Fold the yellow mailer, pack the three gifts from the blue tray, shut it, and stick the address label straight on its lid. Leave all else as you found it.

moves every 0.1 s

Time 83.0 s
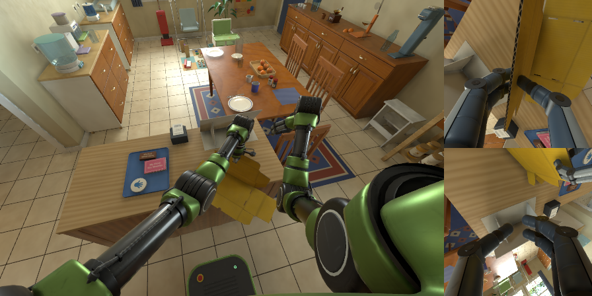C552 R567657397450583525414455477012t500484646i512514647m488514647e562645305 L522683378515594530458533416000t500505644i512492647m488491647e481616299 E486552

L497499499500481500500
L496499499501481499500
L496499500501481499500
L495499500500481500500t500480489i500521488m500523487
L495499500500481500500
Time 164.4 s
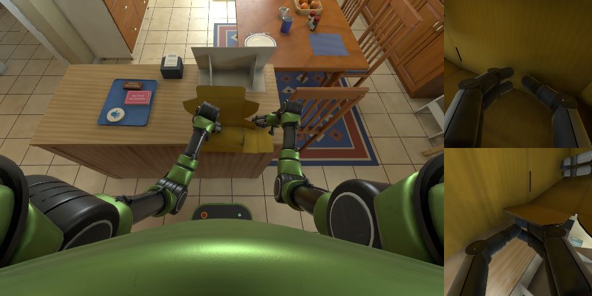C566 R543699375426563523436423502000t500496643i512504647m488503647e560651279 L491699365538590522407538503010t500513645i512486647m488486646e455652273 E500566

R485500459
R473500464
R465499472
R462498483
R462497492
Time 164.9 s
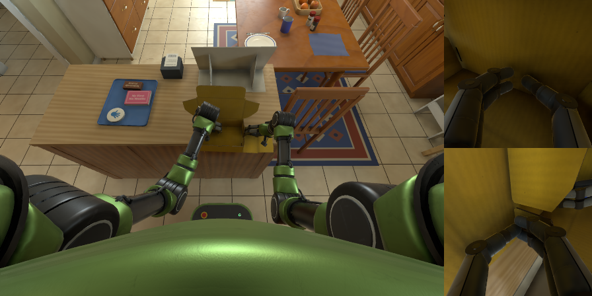C566 R531698362426563523436423502000t500496643i512503647m488503647e557655264 L491699366538590522407538503010t500513645i512486647m488486646e455652273 E500566

R464498500
R466498506
R468499513m500499500
R472499518
R480500515
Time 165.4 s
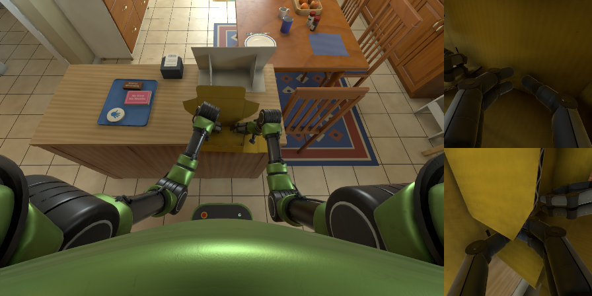C566 R518698366425562523436423502000t500496643i512504647m488503647e555654267 L491699366537590522407538503010t500513645i512486647m488486646e455652273 E500566

R489500509t500501500
Rt500501500
R501500500t500501500i500499499
R515500491t500499500m500499499
R529500482
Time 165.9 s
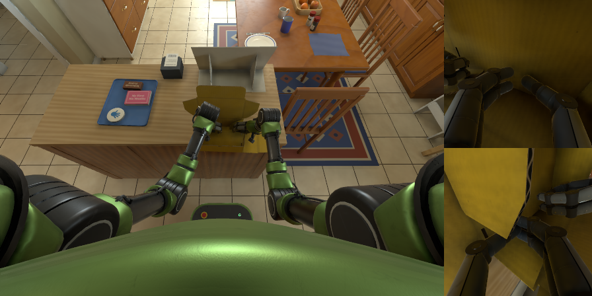C566 R520698365425562523436423501000t500496643i512504647m488504647e555654268 L491699365538590522407538503010t500513645i512486647m488486646e455652273 E500566

R537497481499499501500t500501500
R537493487i500498499m500498499
R535491493498498502500t500501500
R532491495498498502500
R522493498498498502500
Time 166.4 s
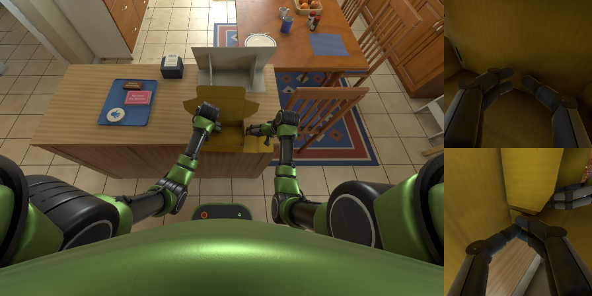C566 R536694360423561520438421502000t500496644i512504647m488504647e557655264 L491699365538590522407538503010t500513645i512486647m488486646e455652273 E500566

hold
R502499500
hold
hold
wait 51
R515499489502503506500
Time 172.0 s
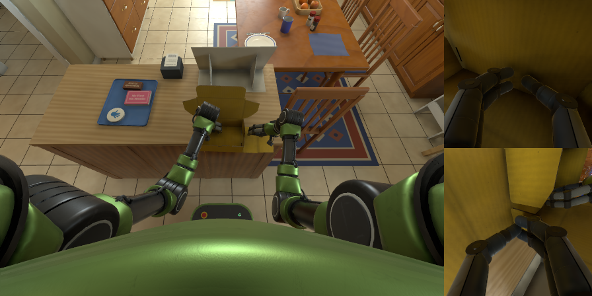C566 R537694360423560519439421502000t500496644i512504647m488504647e558654265 L491699366538590522407538503010t500513645i512486647m488486646e455652273 E500566

R532499478503506512500
R544498469504509516500
R547498467504509517500
R547498467504509518500
R546500467503509518500
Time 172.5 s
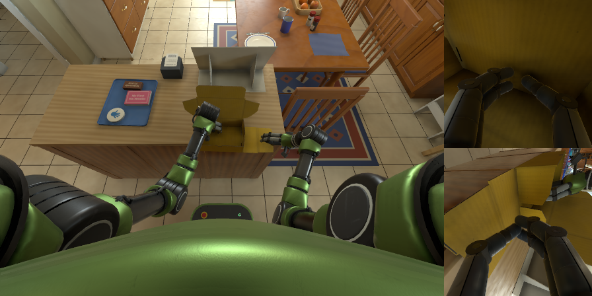C566 R555693348414541531458409503000t500496644i512504647m488504647e557656254 L491699366538590522407538503011t500514645i512486647m488486646e455652273 E500566

R544505468503509518500
R541513469503509517500
R536524474504509517500
R530534481504509517500
R520543494504509517500
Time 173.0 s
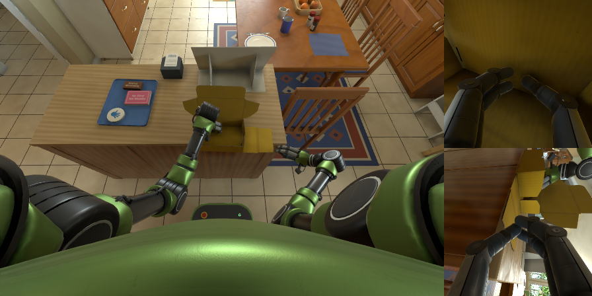C566 R573699336412515545485401502000t500496644i512504647m488504647e558656253 L491699366538590522408538503011t500514645i512486647m488486646e455652273 E500566

R508546505503509516500
R491534511502506511500
R476518511
R467506509
R465501507
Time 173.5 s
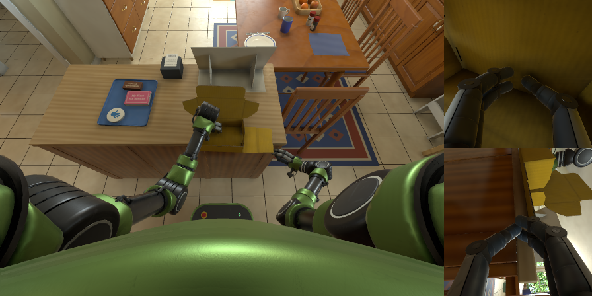C566 R569711339415499552501400499000t500496644i512504647m488504647e562655256 L491699366537590522407538503010t500514645i512486647m488486646e455652273 E500566

R475500504
R487500503
hold
hold
hold
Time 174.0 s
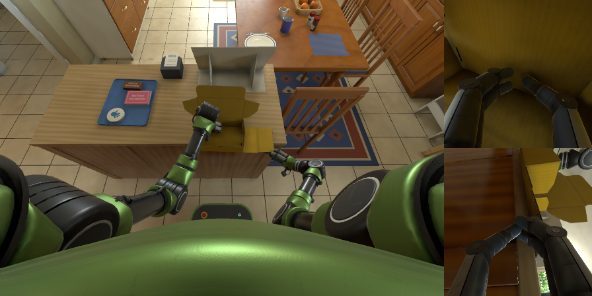C566 R563711340415500552500400500000t500496644i512504647m488504647e559655254 L491699366538590522407538503010t500514645i512486647m488486646e455652273 E500566

hold
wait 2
R498485501t500499500i500499500m500499500
R497470501t500492501i500506501m500507501
R494461502t500480501i500513500m500514500
R490461503t500475501i500526500m500526500
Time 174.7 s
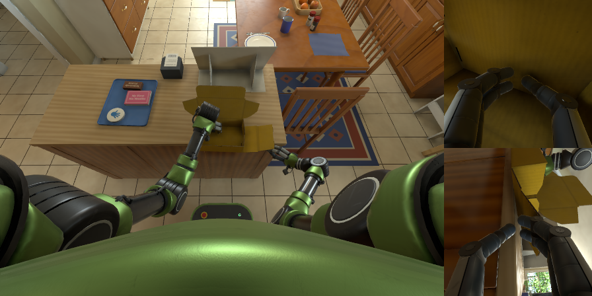C566 R562702340415500552500400500011t500483645i512511647m488512647e556656251 L491699366538590522407538503010t500514645i512486647m488486646e455652273 E500566

R483463505t500480501i500524500m500520500
R477465507t500489500i500521499m500514500
R470469511t500496501i500515498m500506499
R465474514i500511498
R461481517
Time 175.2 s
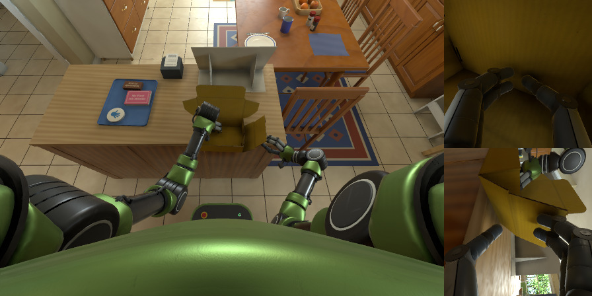C566 R551688344415500552500400500048t500468646i512536645m488530647e552655245 L491699366538590522407538503011t500514645i512486647m488486646e455652273 E500566

R459486519i500504500
R461490520i500501501
R463493519i500499502
R467495516i500497502
R471497512500500499500i500496501
